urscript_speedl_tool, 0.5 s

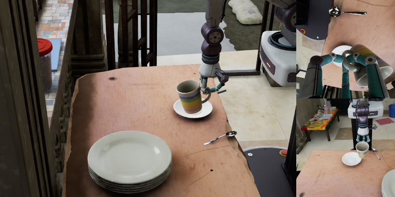R 212 916 1486, 1 100 0, -100 1 2, 5, tips 0 -12 110, 7 4 112, -6 3 111. Camera 1056, 0 54 84, 100 0 0

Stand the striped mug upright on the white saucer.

speedl(in_tool([-0.137, 0.005, 0.005, -0.01, 0.01, 0.49]), a=5)
rq_move(234)
set_thumb([0.000, 0.000, 0.002])
set_index([0.000, 0.000, -0.002])
set_middle([0.002, 0.000, -0.002])
